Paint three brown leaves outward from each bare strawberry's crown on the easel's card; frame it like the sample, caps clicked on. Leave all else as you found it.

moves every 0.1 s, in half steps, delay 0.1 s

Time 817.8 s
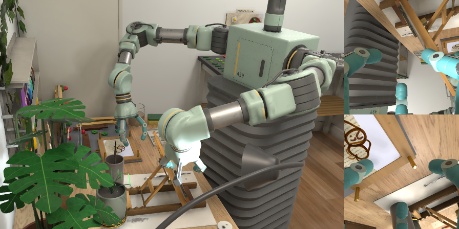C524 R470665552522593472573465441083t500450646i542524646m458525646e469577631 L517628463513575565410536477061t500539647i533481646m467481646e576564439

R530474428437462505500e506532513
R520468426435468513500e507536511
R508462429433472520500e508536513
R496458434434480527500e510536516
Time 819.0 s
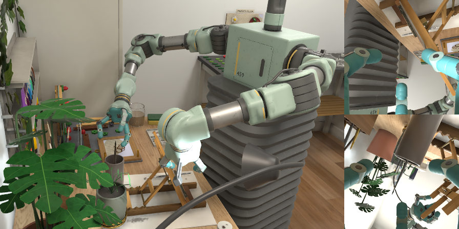C524 R456644523494538408600500493083t500450646i542524646m458525646e474592640 L517628463513574565410536477061t500539647i533481646m467481646e576564439

R410428511487538559500e511524512
R412426520497540554500e510518509
R419430529505540550500e508514509
R427438537514540542500e508512509
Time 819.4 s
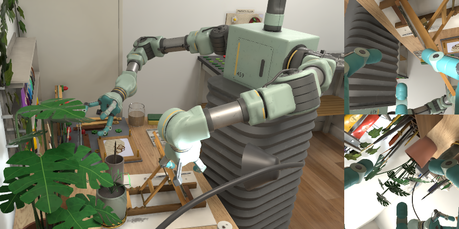C524 R439632525462524411590532471083t500450646i542524646m458525646e476595644 L517628463513574565410536477061t500539647i533481646m467481646e576564439

R437452545522536536500e506512506
R446464550530534531500e506512506
R457478555538528525500e506510506
R470488555542522520500e506510506
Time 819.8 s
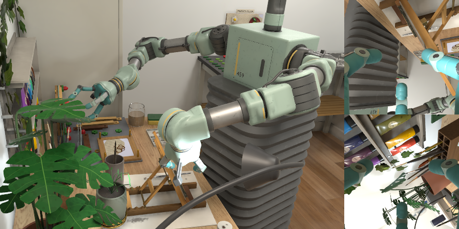C524 R427624534439525425573555459083t500450646i542524646m458525646e478597646 L517628463513574565410536477061t500539647i533481646m467481646e576564439

R478494556546516515500e505508504
R489500553546512513500e505508504
R499504550548506509500e503504503
R506506546546502507500e503506503
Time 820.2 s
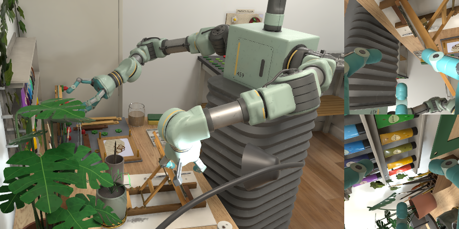C524 R423624544429537440563571470083t500450646i542524646m458525646e479598648 L517628463513574565410536477061t500539647i533481646m467481646e576564439

R509506543546498502500e503506503
R514506540544494501500e504508501
R516506537540492500500e503504503
R519506531535490501500e502504501
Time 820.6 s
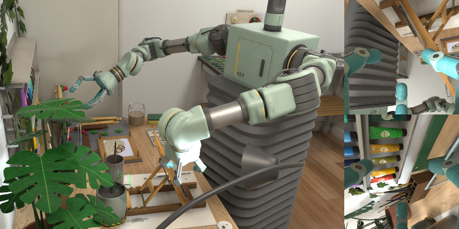C524 R424626552429551451562578492083t500450646i542524646m458525646e480599650 L517628463513574565410536477061t500539647i533481646m467481646e576564439

R519506527532490500500e501504498
R518504523528488498500e501504498
R515502519523490499500e501504498
R514500515517492499500e501504498
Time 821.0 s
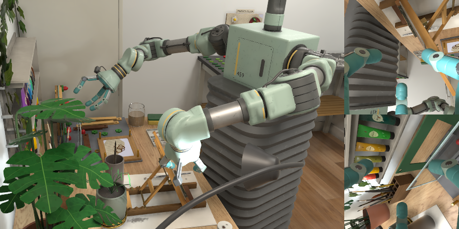C524 R427628557433560457562578511083t500450646i542524646m458525646e481599651 L517628463513574565410536477061t500539647i533481646m467481646e576564439

R513500511513494500500e499504496
R508498507509496499500e499504497
hold
hold
